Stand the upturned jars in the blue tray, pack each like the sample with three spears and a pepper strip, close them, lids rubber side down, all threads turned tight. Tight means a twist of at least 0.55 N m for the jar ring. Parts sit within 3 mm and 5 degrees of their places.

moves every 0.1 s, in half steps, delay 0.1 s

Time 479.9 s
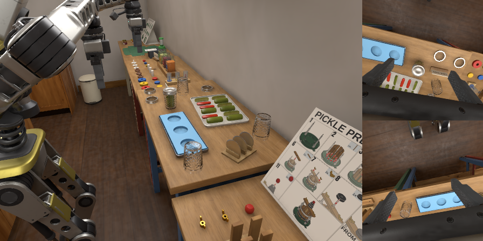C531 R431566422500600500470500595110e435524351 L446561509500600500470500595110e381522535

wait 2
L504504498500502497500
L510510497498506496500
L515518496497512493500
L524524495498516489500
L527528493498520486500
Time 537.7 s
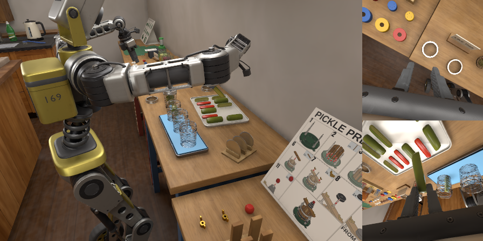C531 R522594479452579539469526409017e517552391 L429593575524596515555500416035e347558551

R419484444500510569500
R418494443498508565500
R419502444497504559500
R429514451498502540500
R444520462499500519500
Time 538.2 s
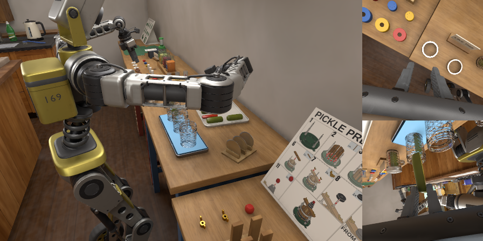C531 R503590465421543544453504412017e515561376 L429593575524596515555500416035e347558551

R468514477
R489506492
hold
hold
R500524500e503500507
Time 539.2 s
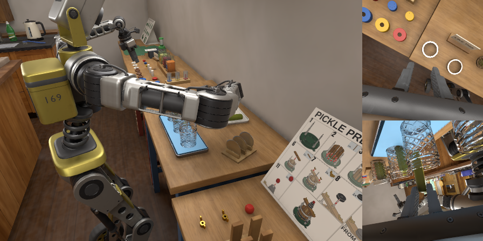C531 R495607460418537543453499412017e513568372 L429593575524596516555500416035e347558551

R500518500
hold
hold
R500498500
hold
hold
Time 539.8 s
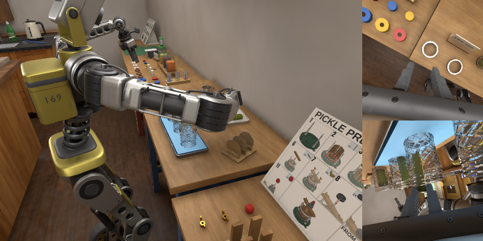C531 R495612460418537543453499412017e513570372 L429593575524596516555500416035e347558551

R500500500500500500511
hold
hold
hold
R500490503501500498508
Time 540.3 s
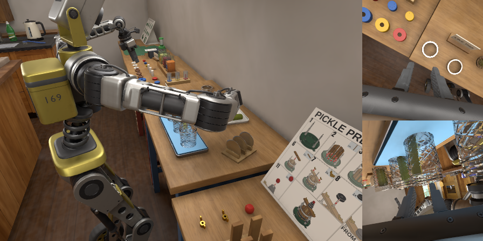C531 R495612460418537543453499412028e513570372 L429593575524596516555500416035e347558551

R503474507501500496500
R512466518501498481500
R521468535502498460500
R530476551503496445500
R533486556503492438500
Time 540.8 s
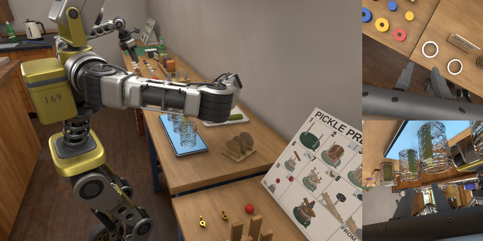C531 R498605465427554543455510411036e514565374 L429593575524596516555500416035e347558551

R535496557500490436500
R535502557497488436500
R534508559494486436500
R535514557491486437500
R535522555489484437500e490450582
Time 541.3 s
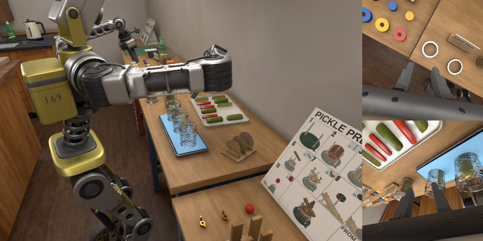C531 R508605482467588534479528406036e516552390 L429593575524596516555500416035e347558551

R531528552485482439500
R529534548483480441500
R527542544479480443500
R525554538475482445500
R519564531475484450500
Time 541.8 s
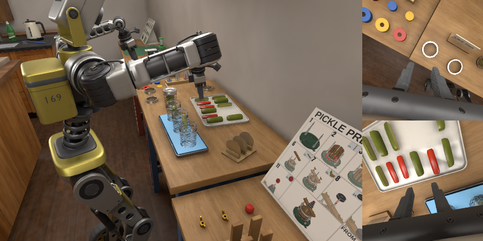C531 R516614495516597516511515402036e511542414 L429593575524596516555500416035e347558551

R514568522481488464500
R509568514491494481500
R505552506
R500524503
hold
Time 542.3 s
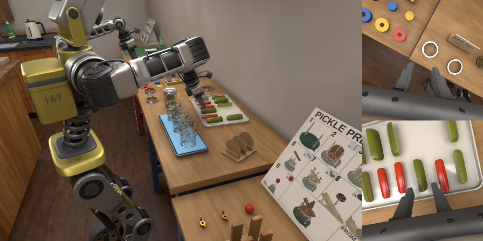C531 R519630500537593507520500402036e505548431 L429593575524596516555500416035e347558551

hold
hold
R498522499499500502497
R497542498499500502496
R498540499500500500497
R499526502
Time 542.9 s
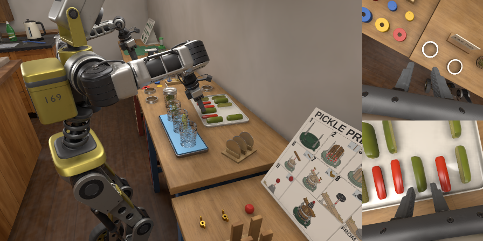C531 R519635500536593507520500402032e505551432 L429593575524596516555500416035e347558551

R499512502500500500497
R500504500
R500502500500500500497
hold
R501502498500500500497
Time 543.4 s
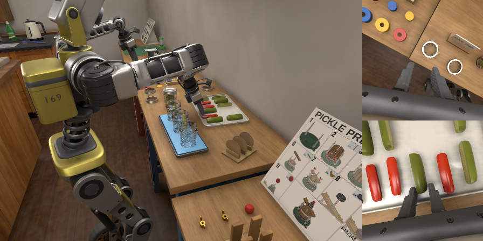C531 R519638500537593507520500402024e504553433 L429593575524596516555500416035e347558551

hold
R501502498500500500497
hold
R500502500500500500497
hold
hold
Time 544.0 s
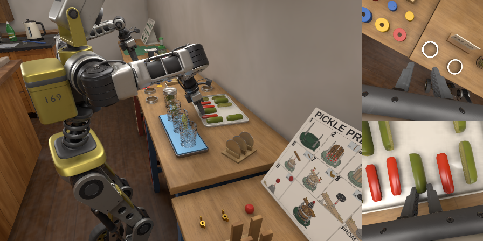C531 R519638500537593508520500402017e504553433 L429593575524596516555500416035e347558551

R500498500
R500478500
R500452500500502503500
R498426496508506516500
R496412492517510532500e527458438
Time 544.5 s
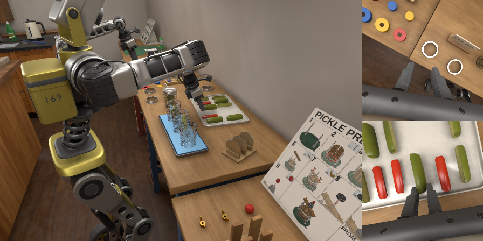C531 R518631500534594508519502402017e505550431 L429593575524596515555500416035e347558551

R492408484523516546500e533468420
R488412479525518555500
R484418471524520559500
R477424461520520561500
R472432450517518562500
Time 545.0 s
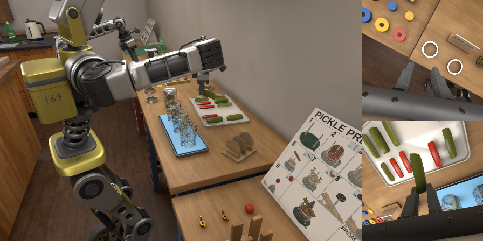C531 R515607494491596527495526404017e513544410 L429593575524596515555500416035e347558551

R467440444513518564500
R462452436509516566500
R460460432506514566500
R457472427504512567500
R455482423501510567500
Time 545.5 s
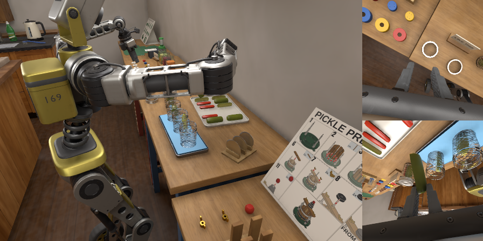C531 R505592477444571542464524410017e516552387 L429593575524596515555500416035e347558551

R454492420498506565500
R455500423497502559500
R459512431496500539500
R467520444497500518500
R481514469
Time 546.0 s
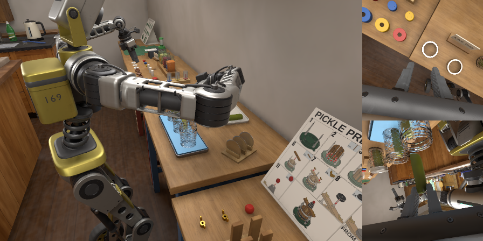C531 R493592456419538544453501412017e512563367 L429593575524596515555500416035e347558551

hold
hold
hold
R500524500
R498550499
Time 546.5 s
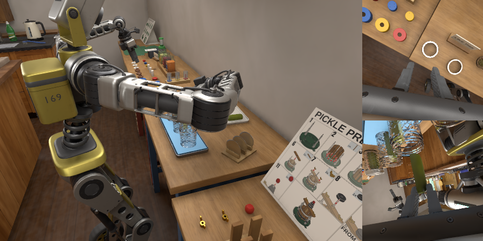C531 R492594454418537544453501412017e511564363 L429593575524596516555500416035e347558551

R498566499500500503500e501518508
R500572500
R500558500500500500500
R500538500
R500518500
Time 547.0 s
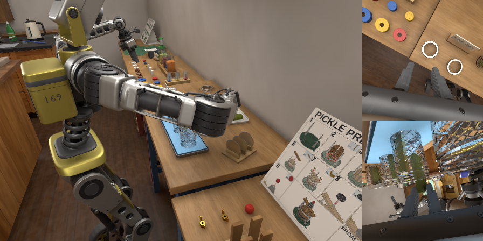C531 R491610454418536544453500412017e511569366 L429593575524596516555500416035e347558551

hold
hold
R502498501500500500511
hold
R500500500
hold
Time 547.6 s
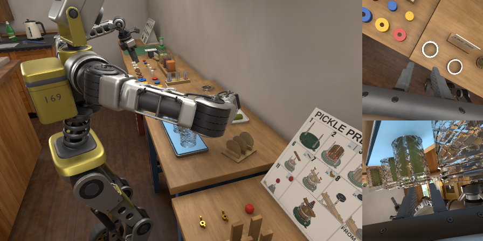C531 R492612454418536544453500412028e511570366 L429593575524596516555500416035e347558551

R500498500500500500508
R502482501501500496500
R505462504501500488500
R515448511501498471500
R526442519502496452500
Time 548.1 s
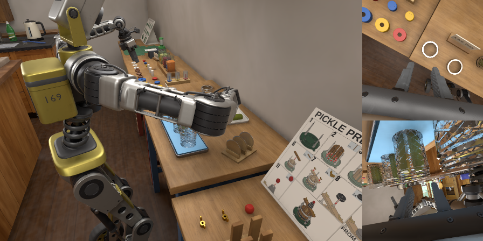C531 R492608454419540544453503412036e511568365 L429593575524596516555500416035e347558551

R539452528502494440500
R549466538500492436500
R556484543497490436500
R558500542494488436500
R555516540494486436500e509456553
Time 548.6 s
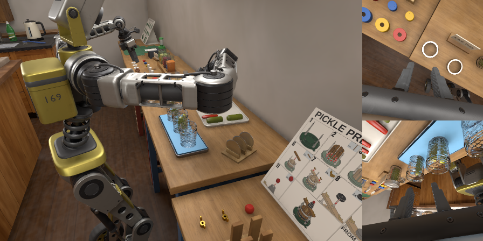C531 R503597463449577539468525409036e514554371 L429593575524596516555500416035e347558551

R552530538491484437500e506462556
R547542534486482438500
R542550530482482440500
R536558526479482440500
R528566520477482444500
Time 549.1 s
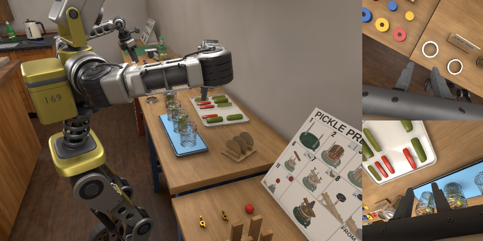C531 R518607474502598522503522402036e516545392 L429593575524596516555500416035e347558551

R521572515478482449500
R516576512479486458500
R510576507487492473500
R506566505495496489500
R503538500
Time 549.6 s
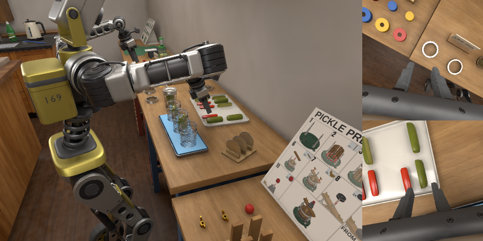C531 R523625477536593508519501402036e515548406 L429593575524596516555500416035e347558551

R501512498
hold
hold
R497522500499502502497
R497540500499502502496
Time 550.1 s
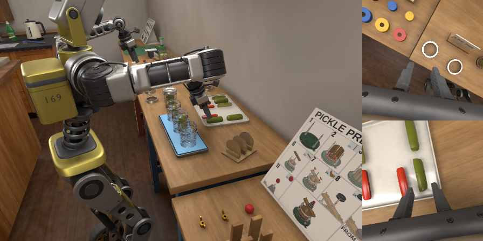C531 R523631477537593508520500402036e515551408 L429593575524596516555500416035e347558551

R499538502e498514513
R500526500500500500497
hold
R500504500500500500497
R500500500
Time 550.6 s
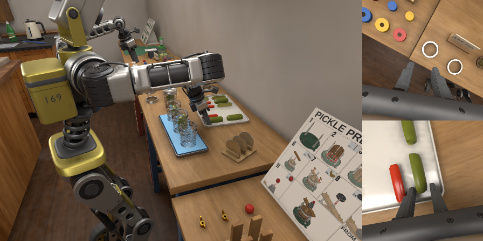C531 R523638477536593507519500402026e514555410 L429593575524596516555500416035e347558551

R500500500500500500497
R500500500
R500500500500500500497
hold
R500500500500500500497
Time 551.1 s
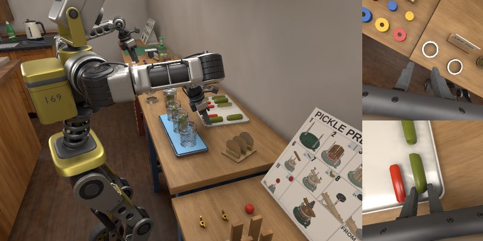C531 R523638477536593507519500402020e514555410 L429593575524596516555500416035e347558551

hold
R500496500500500500497
R500476500
R498452499502502501500
R498428496508506516500
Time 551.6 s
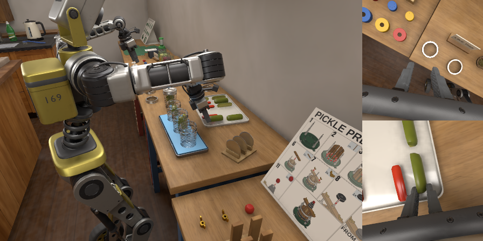C531 R523633477536593507518500402017e515552409 L429593575524596516555500416035e347558551

R497412490517510532500
R495410484524514545500
R489414477525518555500
R483418468524520559500
R480422459520520561500
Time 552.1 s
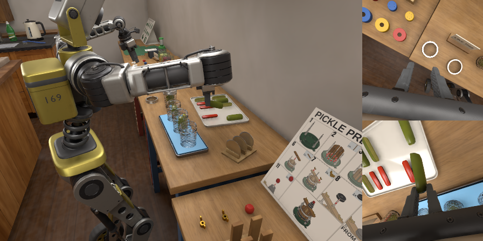C531 R521611473501597522501522403017e516548391 L429593575524596515555500416035e347558551

R475432450516518563500
R471440442513518564500
R466452434510516564500
R464462427506514566500
R462472423504512567500e479524438
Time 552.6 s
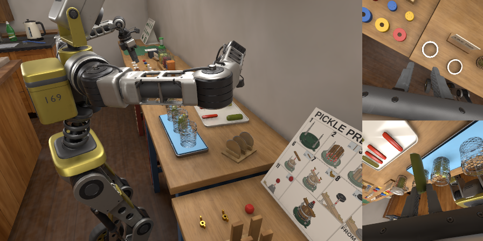C531 R513594457452578539469527409017e513553370 L429593575524596515555500416035e347558551

R461480420501510567500e475524440
R460492419498506565500e475524445
R460502419498502558500
R464512427497500538500
R471518442497500518500
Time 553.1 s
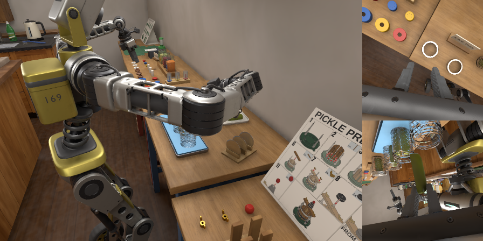C531 R502591435420540544453504412017e506559353 L429593575524596515555500416035e347558551

R483512468
R494506491
R500502500500498500500
hold
R500504500
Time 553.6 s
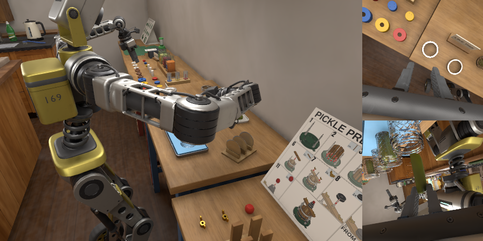C531 R499593429418537544453501412017e502561348 L429593575524596516555500416035e347558551

R499524502
R499546502
R500564500
R500572500
R500560500
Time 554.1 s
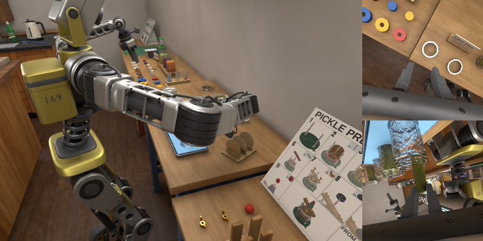C531 R499604429418537544453501412017e503563349 L429593575524596516555500416035e347558551

R500538500
R500516500500500500500
R500504500
hold
hold
R500500500500500500511
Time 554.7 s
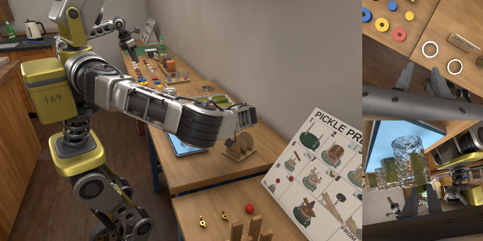C531 R499612429418537544453501412017e504566351 L429593575524596516555500416035e347558551

hold
hold
hold
R501488498500500497500
R502468497497502493500
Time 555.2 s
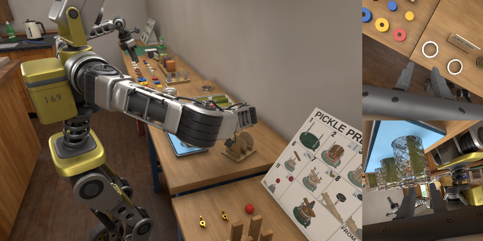C531 R499611429418537544453501412028e504566351 L429593575524596516555500416035e347558551

R509452487491506481500
R518444471484510464500
R527446456480514449500
R535458444477516444500
R540470438475516442500
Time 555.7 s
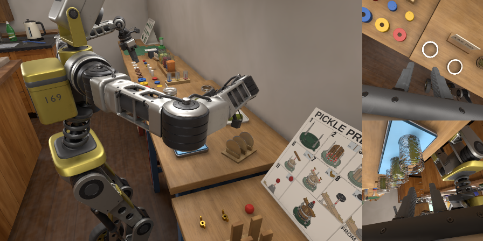C531 R504598421439566544446506416028e497559341 L429593575524596515555500416035e347558551

R542480434475514442500
R544486433477514444500
R545488431477514444500
R545492431475514442500
R546496432475516442500e451514472
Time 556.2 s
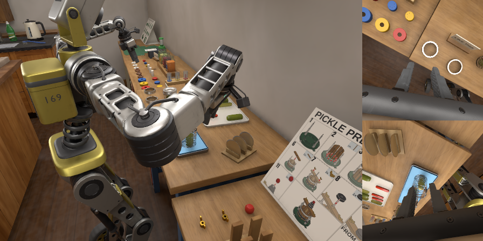C531 R516593402491595530441519421028e483558329 L429593575524596515555500416035e347558551

R544498436481514452500e453516476 Le502498501
R538498441488508469500
R528500458492504484500
R511502481
R502500497
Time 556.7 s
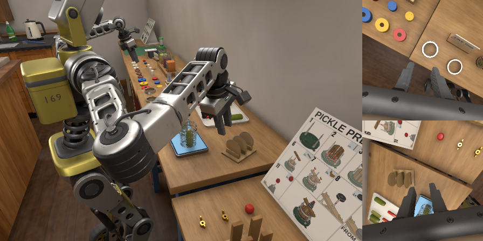C531 R526593388524596516441527424028e472560323 L429593575524596516555500416035e347558551

hold
hold
B501500496
B503500485
B507500469
R501502498 L503500500 B511500454
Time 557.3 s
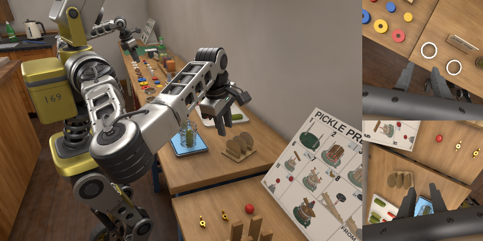C531 R525592386524596515440527425028e470560322 L432593575525596515553500415035e350558552

R501502498 L506500499 B513499443
B514499436
R500500497501500498500 B515499433
L500500500 B515499434
B514499438
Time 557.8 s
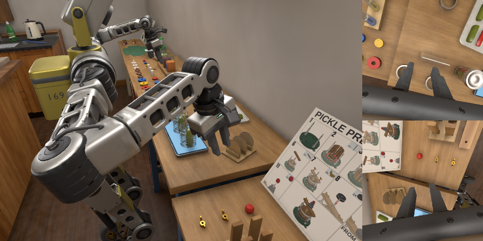C531 R518593362527596510425527440028e450560313 L469593568527596509533500406035e384558564

B512499447
B509500460
R499500502 L497500500 B506500475
R500498503 B502500488
R500500503 L496500502 B496500488
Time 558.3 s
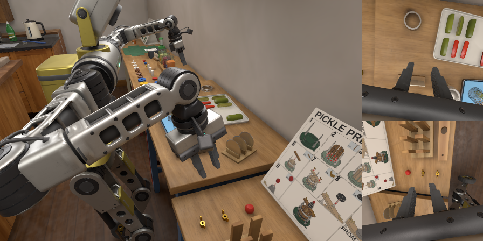C531 R509593345529596505415528455028e433561309 L498593556528596504516500401035e414558568

B490500475
L498498499 B485501458
R498500496 L502498497 B481501445
B479501439
B479501441
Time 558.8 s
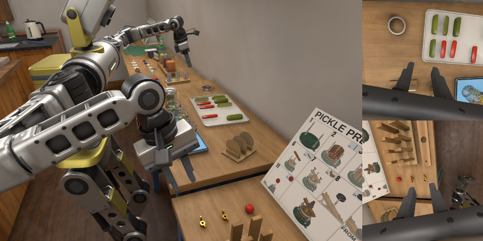C531 R492593334529596501410527465028e411560307 L506593544529596501503500400035e424558566

B482501450
B488500465
B494500483
R504500501 L502502501
R503500502 L498502503
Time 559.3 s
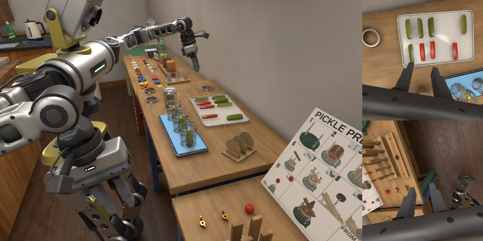C531 R465593321529596496406528480028e382560308 L514593527529596496487500401035e437558562

hold
L500500500
hold
hold
L515484479500496500500
L533470455501494498500
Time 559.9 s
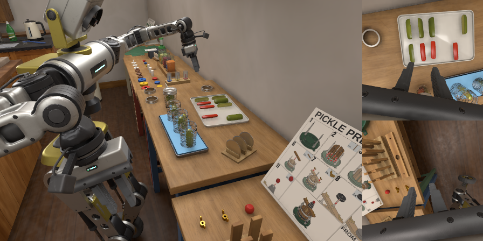C531 R466593322529596496406528480028e383560308 L514593528529596496487500401035e436558562

L553476430501490496500
L564490411501486496500
L569508404501484496500
L568526406501482496500
L564544411501482496500
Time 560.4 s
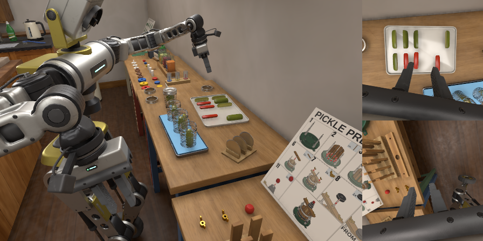C531 R466593322529596496406528480028e383560308 L528589508531595500498500400035e460562552

L560560417501484496500
L550580430499484494500
L542594442500484493500
L532606456499486494500
L522612469499490494500e509540474
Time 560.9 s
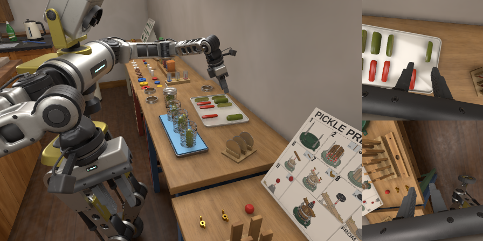C531 R466593322529596496406528480028e383560308 L544610485535593506516501401035e478573533

L513600485
L505578494
L500544500
L500514500
hold
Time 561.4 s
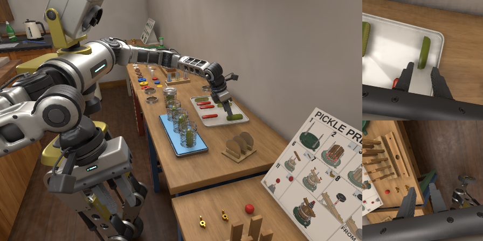C531 R466593322529596496406528480028e383560308 L547630482537593507519500402035e478579530

hold
L500522500500500500497
L499540502500500500496
L500538500500500500497
L500526500
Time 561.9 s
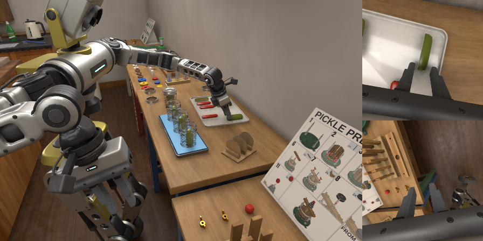C531 R466593322529596496406528480028e383560308 L547636482537593507519500402029e477581530

L500512500500500500497
hold
L502500501500500500497
hold
L500500500500500500497
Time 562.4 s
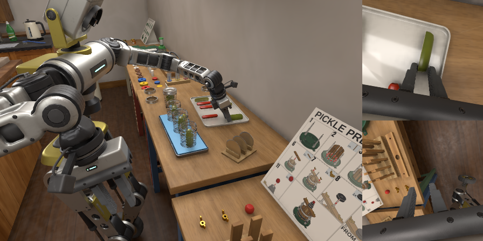C531 R466593322529596496406528480028e383560308 L547638482537593507519500402023e477582530

hold
L500500500500500500497
hold
L500500500500500500497
hold
